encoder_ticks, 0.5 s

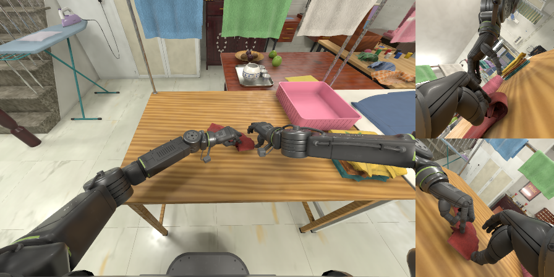R joints 98 60 -119 123 20 -44 84, 529 -180 861, 30 9 -95, 91 27 31, 50, tips 13 8 104, 18 71 105, 3 71 106, -11 71 102, -23 73 92. L joints 48 16 -67 73 135 -25 -88, 545 -133 821, 18 -72 -67, -17 65 -74, 0, tips 17 -37 68, 15 -41 105, 5 -37 62, -9 -34 56, -19 -32 50. Torso joints 638. Base. Head 0 48. Camera 133 -1 1306, 67 0 -75, 0 -100 0
3158,2733,697,3453,2274,1544,3002,50,13,8,104,18,71,105,3,71,106,-11,71,102,-23,73,92,2598,2228,1290,2879,3589,1758,1047,0,17,-37,68,15,-41,105,5,-37,62,-9,-34,56,-19,-32,50,638,0,0,2048,2048,2595

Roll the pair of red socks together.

3028,2740,740,3475,2032,1481,3144,50,13,9,104,18,71,105,4,71,105,-11,71,102,-23,72,92,2598,2228,1290,2879,3589,1758,1046,0,17,-37,67,15,-41,105,5,-37,63,-9,-33,56,-19,-32,50,638,0,0,2048,2048,2595
